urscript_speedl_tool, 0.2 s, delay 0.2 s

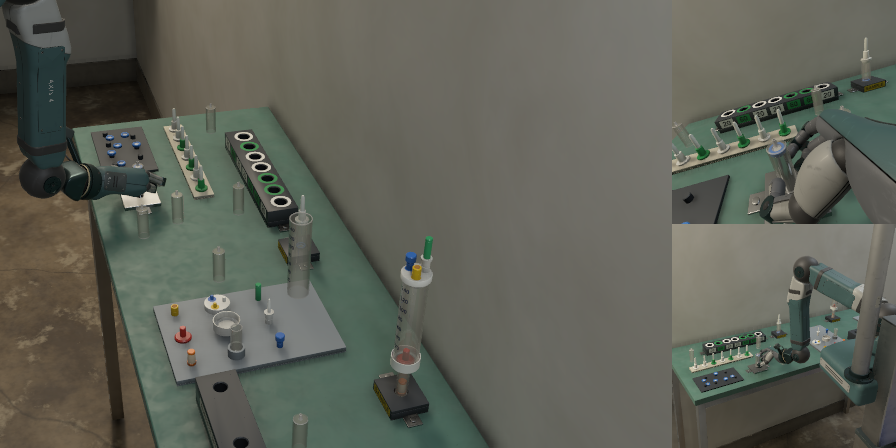R -324 944 1526, 9 56 82, 99 0 -11, 16, tips 17 25 106, 17 69 108, 7 43 74. Base. Camera 980, 3 56 83, 100 -6 0

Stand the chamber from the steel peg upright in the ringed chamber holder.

speedl(in_tool([-0.005, 0.000, 0.001, 0.00, 0.00, 0.00]), a=5)
rq_move(234)
set_thumb([0.005, 0.001, 0.000])
set_index([0.005, -0.012, 0.000])
set_middle([0.000, 0.000, 0.000])
set_base([0.000, 0.000, 0.00])
